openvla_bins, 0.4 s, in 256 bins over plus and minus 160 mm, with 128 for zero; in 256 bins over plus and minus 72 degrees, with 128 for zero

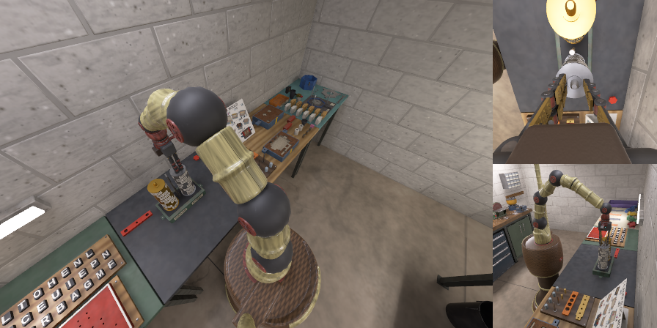R -360 13 838, 0 62 78, -76 -50 40, 34. Base. Camera 961, 0 -62 -79

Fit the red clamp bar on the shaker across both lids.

127 121 118 128 128 128 65 128 128 128
